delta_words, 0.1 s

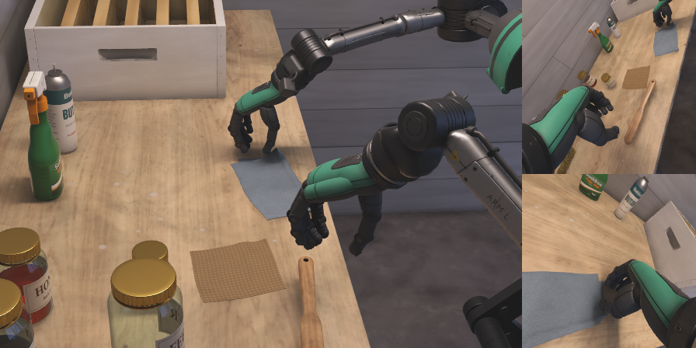R 6 753 1345, 5 100 -1, -96 5 28, 27, tips 15 26 124, 21 68 125, 4 68 126, -12 69 121, -28 71 109. L 105 567 793, -1 100 0, 83 1 -56, 32, tips 15 -23 124, 21 -71 125, 4 -71 125, -12 -71 122, -27 -73 109. Camera 1664, 1 52 86, 100 -2 0

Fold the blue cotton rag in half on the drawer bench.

R down 12 near 1 open 1t500500500i500500501m500500500r500500500l500500500 L right 0t500501500m500499500r500500500l500500500
